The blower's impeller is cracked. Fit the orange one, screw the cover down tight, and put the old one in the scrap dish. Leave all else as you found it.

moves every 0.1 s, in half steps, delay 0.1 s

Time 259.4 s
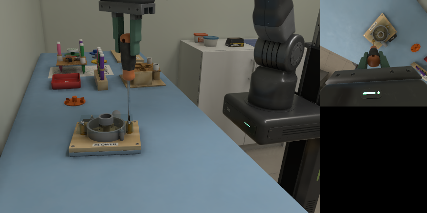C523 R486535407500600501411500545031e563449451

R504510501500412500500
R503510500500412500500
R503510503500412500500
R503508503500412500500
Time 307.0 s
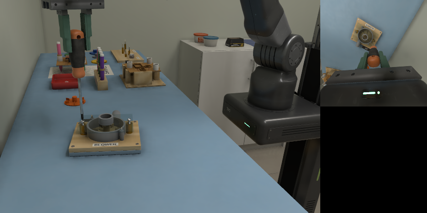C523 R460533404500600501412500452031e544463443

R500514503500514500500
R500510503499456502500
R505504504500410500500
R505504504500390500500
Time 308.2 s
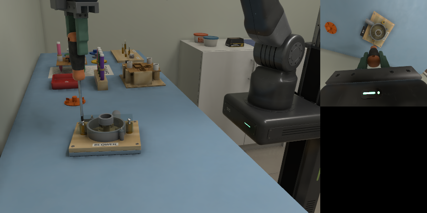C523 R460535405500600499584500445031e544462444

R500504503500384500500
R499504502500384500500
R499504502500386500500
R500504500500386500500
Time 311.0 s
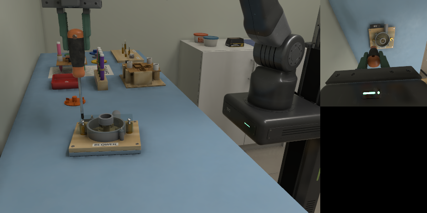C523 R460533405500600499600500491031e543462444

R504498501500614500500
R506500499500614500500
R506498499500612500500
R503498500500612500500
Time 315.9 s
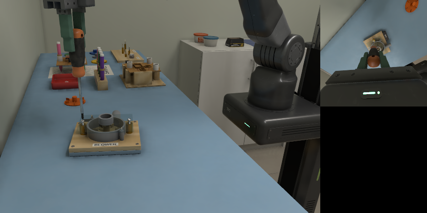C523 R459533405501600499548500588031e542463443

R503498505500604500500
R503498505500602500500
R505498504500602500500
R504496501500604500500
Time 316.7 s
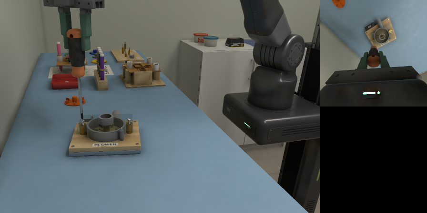C523 R460533405499600499583500443031e544462444

R504498501500604500500
R504500501500596500500
R503508500498560499500
R502514501498514499500
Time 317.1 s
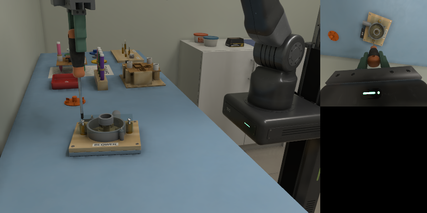C523 R460534405499600500540500408031e544462444

R500510503500460500500
R500506503500416500500
R500506503500398500500
R499506504500394500500
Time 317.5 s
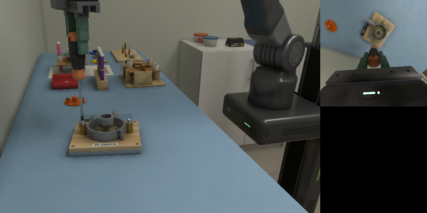C523 R460534405499600499579500439031e544462444

R499506502500394500500
R499506502500394500500
R499506502500394500500
R499506502500394500500
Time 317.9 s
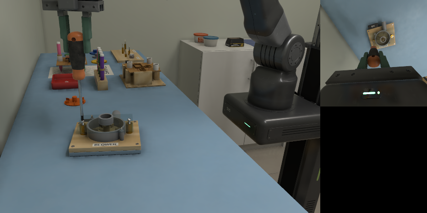C523 R460534405500600499599500514031e543463444

R500506500500394500500
R500506500500394500500
R500506500500394500500
R501506498500402500500
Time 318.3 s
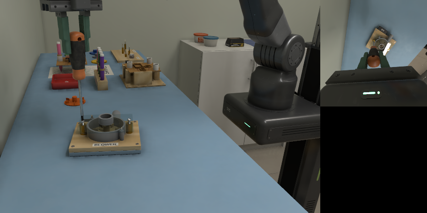C523 R459534405501600499560500580031e542463443

R501506498500438500500
R502506501500476500500
R502506501
hold
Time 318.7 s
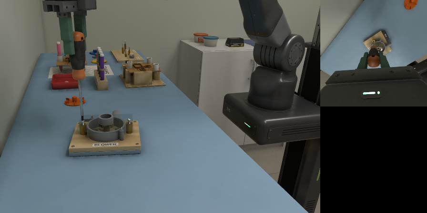C523 R459534405501600500536500593031e542464443

R502502501
R502490501
R503472503500500500500
R506452505498506499500
R509448508500514497500
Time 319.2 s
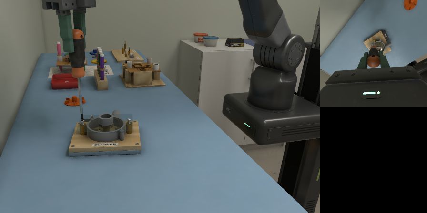C523 R459531405501600500537500593031e543463444

R516464518499530494500
R523484526498548490500
R531496535496568486500
R537502540497580485500
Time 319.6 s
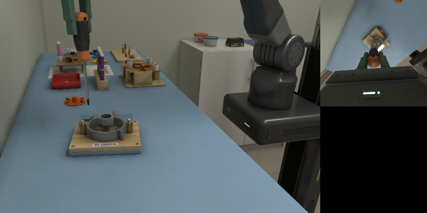C523 R463525409506600497562498579031e545460448

R540504543495588483500
R541504544497592482500
R541504544495594481500
R541504544496594479500
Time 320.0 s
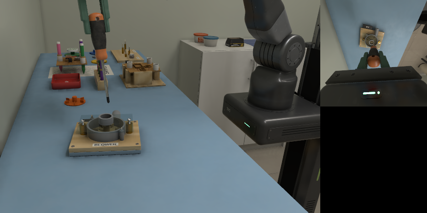C523 R472526419514598485598488514031e551453457

R540504546498594477500
R539504544499592476500
R539504544501592473500
R540504546504590470500
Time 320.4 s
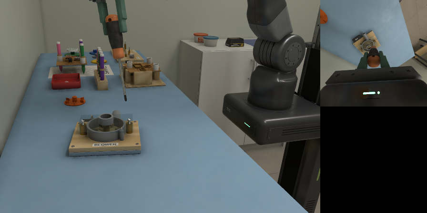C523 R480527428517595474585473455031e558447466

R540504546504590467500
R540502546505590465500
R540502546506588464500
R541504544506586461500
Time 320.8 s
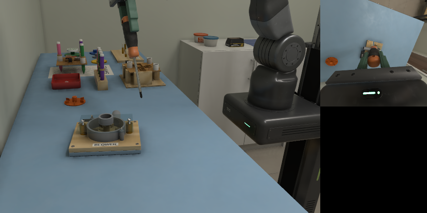C523 R489529439519591463520460411031e565444472

R541504544504584457500
R541504544504584454500
R539504544505584453500
R538502542504582454500
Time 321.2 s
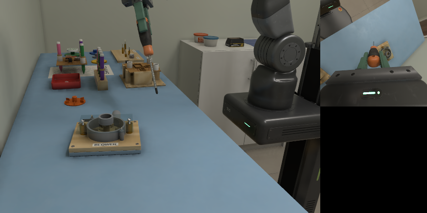C523 R498530448522585453449469420031e570442478

R537502540503580456500
R534506538503574458500
R526516531502560466500
R519530524502544476500
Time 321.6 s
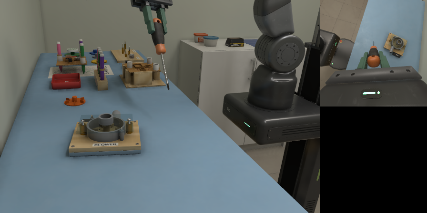C523 R505532456518580442409492460031e576440482

R514550514503528484500
R506570508502514491500
R503586503500506497500
R500590503
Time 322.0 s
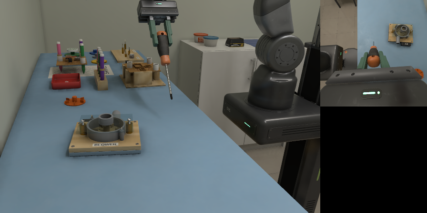C523 R506544459517579441404500473031e569442482

R496578517
R492566535
R491562546
R489570548
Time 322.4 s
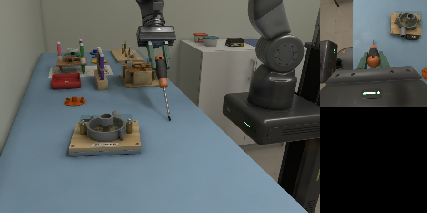C523 R505561464516578439404500474032e556447485

R490574544
R491576536
R494568526
R497556516
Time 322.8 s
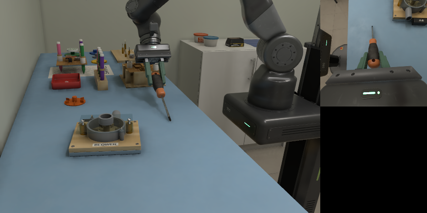C523 R502577473517578439404500473032e542455490

R500542510
R501530506504500501518
R500516503
R502506501
